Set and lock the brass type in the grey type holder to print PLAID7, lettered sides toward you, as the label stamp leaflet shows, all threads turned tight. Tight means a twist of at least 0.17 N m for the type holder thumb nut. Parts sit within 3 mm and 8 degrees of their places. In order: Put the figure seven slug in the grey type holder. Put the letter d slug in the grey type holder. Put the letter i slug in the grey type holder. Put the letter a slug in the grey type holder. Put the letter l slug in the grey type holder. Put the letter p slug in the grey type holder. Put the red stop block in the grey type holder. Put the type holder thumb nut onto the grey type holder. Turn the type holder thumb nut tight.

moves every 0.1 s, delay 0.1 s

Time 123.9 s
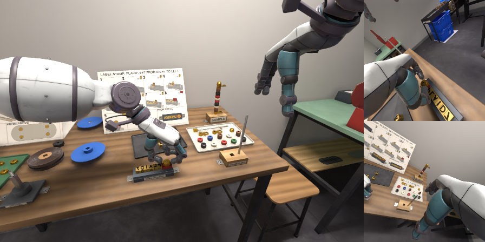C528 R558535349500600501502499600119t521486652i530630654m506630655e654527274 L488595356504600499400504499013t524465633i526418635m509446593e372510298

L499499499501479499500
L499500500501484500500
L499500500501485500500e514468493
L500499500501486500500
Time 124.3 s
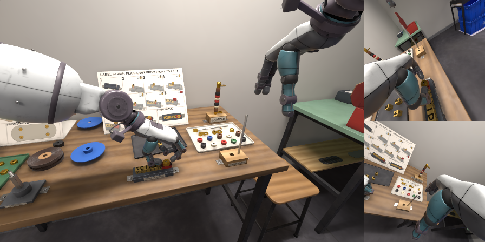C528 R558535349500600501502499600119t521486652i530630654m506630655e653527274 L488595356505600502407505464013t524465633i526418635m509446593e374494293

L499500500501486500500e521466494
L499500499500486500500e519472495
L499500499500485500500e509485496
L499499499500485501500e501496498
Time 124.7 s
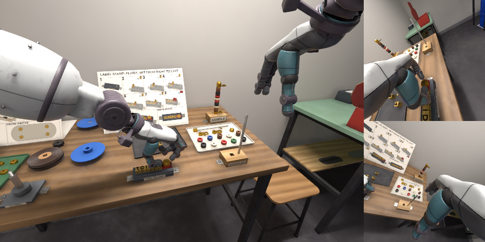C528 R558535349500600501502499600119t521486652i530630654m506630655e653527274 L487595356505600503416506446013t524465633i526418635m509446593e381482290

L499500500501484501500e492508500
L500500500501483500500e485519502
L500499501501483500500e483527504
L499499501500483500500e484529505
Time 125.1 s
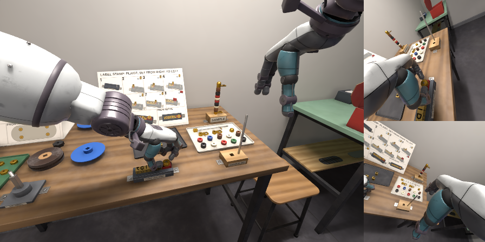C528 R558535349500600501502499600119t521486652i530630654m506630655e653527274 L487595356504600504430505429013t524465633i526418635m509446593e379484290

L499500500500483500500e487528506
L500500499501479500500e489531509
L500500499501469500500e501527516
L500500499500461500500
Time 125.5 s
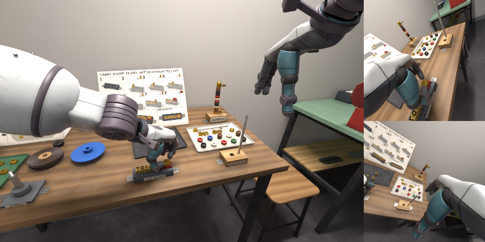C528 R558535349500600501502499600119t521486652i530630654m506630655e653527274 L487595356503600504451505413013t524465633i526418635m509446593e373496292

L501500498500453501500e536494528
L501501497500448501500e554487533
L502500497500445502500
L502501497500444503500e566490534
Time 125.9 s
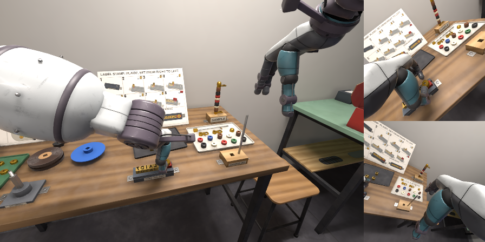C528 R558535349500600501502499600119t521486652i530630654m506630655e653527274 L487595355502600505513504401013t524465633i526418635m509446593e385498302

L502501497499444503500e566496531
L502501498499444503500e560499526
L503501498498444502500e555498520
L503500498498444502500
